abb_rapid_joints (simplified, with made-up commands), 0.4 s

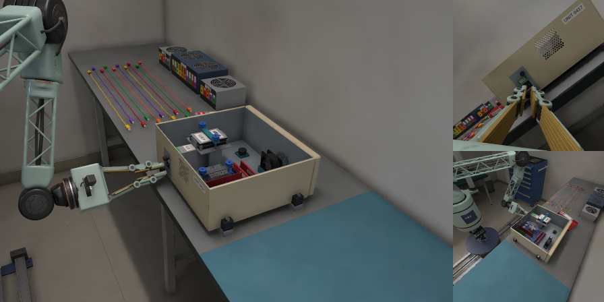R joints -58 78 133 -118 105 73, 602 379 841, 100 0 0, 0 -69 -72, 12. Torso joints 149. Base. Camera 282 -554 1512, 44 73 -52, 87 -49 5
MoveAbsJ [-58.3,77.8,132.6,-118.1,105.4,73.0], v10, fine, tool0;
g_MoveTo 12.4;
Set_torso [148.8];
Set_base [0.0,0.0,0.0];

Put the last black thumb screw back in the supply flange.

MoveAbsJ [-58.5,77.2,132.2,-118.0,104.6,34.8], v20, fine, tool0;
g_MoveTo 27.4;
Set_base [0.0,0.1,0.0];
